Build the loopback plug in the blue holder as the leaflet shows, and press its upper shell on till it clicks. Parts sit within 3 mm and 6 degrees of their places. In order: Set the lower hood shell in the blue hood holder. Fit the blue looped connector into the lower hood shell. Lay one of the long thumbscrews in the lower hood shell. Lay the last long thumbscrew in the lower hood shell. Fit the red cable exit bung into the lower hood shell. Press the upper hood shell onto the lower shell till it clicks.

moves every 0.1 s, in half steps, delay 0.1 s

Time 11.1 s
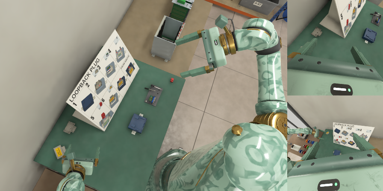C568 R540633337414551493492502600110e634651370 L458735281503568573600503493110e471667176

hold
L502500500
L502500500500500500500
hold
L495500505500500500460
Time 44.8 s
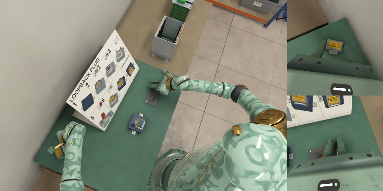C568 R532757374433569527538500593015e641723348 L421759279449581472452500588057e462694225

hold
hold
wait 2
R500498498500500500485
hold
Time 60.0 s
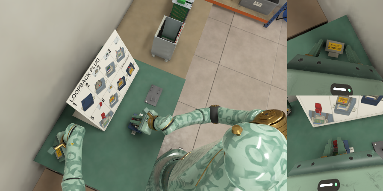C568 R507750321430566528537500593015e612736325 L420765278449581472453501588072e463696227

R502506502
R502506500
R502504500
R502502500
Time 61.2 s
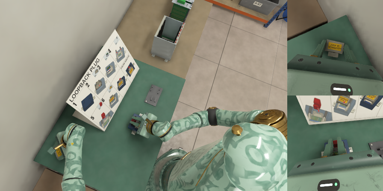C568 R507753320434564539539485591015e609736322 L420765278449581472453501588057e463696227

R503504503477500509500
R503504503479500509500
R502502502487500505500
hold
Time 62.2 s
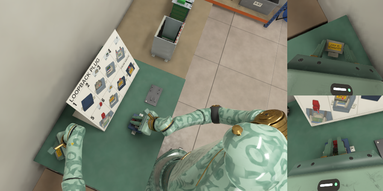C568 R508753321430565529539502592015e613736325 L420765278449581472453501588057e463696227

L532450489500496500500
R500498500 L562438482500492500500
R502488500 L586442483500486498500
R502476502 L600456488500478498500
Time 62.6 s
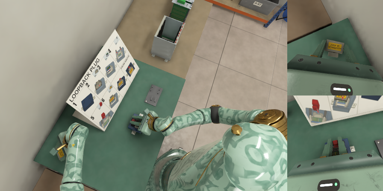C568 R507754321430565529539502592019e613736325 L424758277449581471452500588057e462693222

R508452508 L608472497498470498500e494480528
R518432519500502500500 L608480505498464498500e494474548
R536430533502504500500 L601486511498462498500
R549438547502506500500 L591488515498460498500
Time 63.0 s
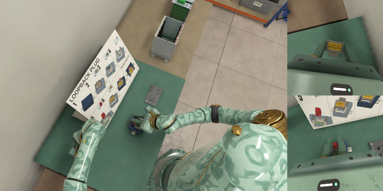C568 R509747322430565529539502592019e613736326 L444749275454581464439500579057e461688225

R559450555e540496522 L581490517498458498500
R564460560500504500500 L573492517500458498500
R564470558502504500500 L567494518500460498500
R559478553502504500500 L563496519500460498500
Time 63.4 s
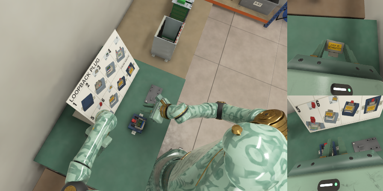C568 R519735331430565531542501591019e620735331 L462747278466581452419500559057e461682238

R544484542 L560496520500460498500
R529490529500502500500 L556496521500460498500
R516494515 L552496521500460498500
R508498507 L549498520500462500500
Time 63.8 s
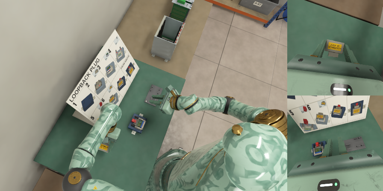C568 R531730342431564533544500590019e629733337 L476746282483581443405501530057e463678248

R504498501 L547498520502462500500
L546498523502462498500
L544498523500460498500e510506518
L544500523500460500500
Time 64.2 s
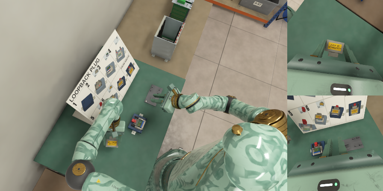C568 R532730343431564534544500590019e630732337 L485746286497581441400500506057e466676253

R500500500 L542500524500462500500
L540500524500462498500
L538500524500462498500
L540500526500462500500
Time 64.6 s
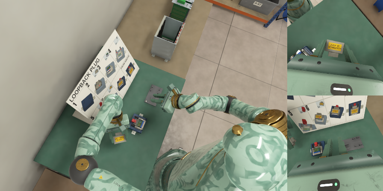C568 R532730343431564534544500590019e630732337 L495746291516581443403500474057e468677256

L539500526502462500500
L537500529502460500500
L535500529500460498500
L535502531500462498500
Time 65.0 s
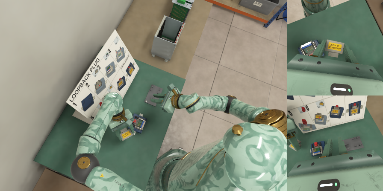C568 R532730343431564534544500590019e630732337 L503747297531581450414500448057e468678258

L534502532500462500500
L532502532500460500500
L530504534500460500500
L530506536502462500500
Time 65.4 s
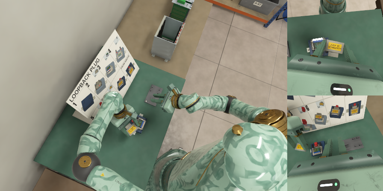C568 R532730343431564534544500590019e630732337 L509747303542581458430500429057e469679259

L529508539502462500500
L525508540502462498500
L518514535500472498500
L514516528500482500500
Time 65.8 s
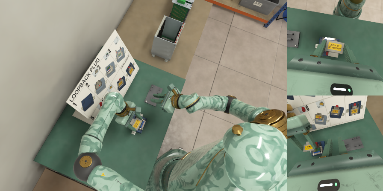C568 R532730343431564534544500590019e630732337 L516749310552581472452500412057e470682259

L508514517
L504508507
hold
hold
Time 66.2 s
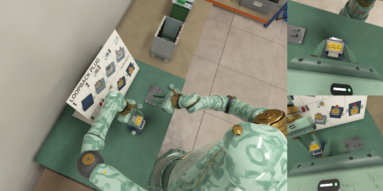C568 R532730343431564534544500590019e630732337 L518752316555581478462500407057e471684261

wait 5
L509504494498502498500
L516508488495504495500
L516506488
L510502492497502497500
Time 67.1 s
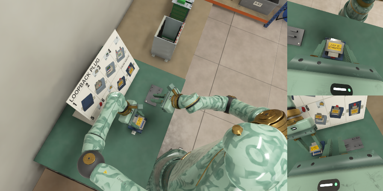C568 R532730343431564534544500590019e630732337 L519753315555580476461499408057e472685261

L505502495499500496500
L502504498499500494500
L500506500
L500506500499500496500
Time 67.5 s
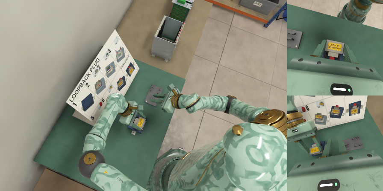C568 R532730343431564534544500590019e630732337 L521754313558577474461499408057e472686261

L500504500
L498502500
L498502500
L500502500
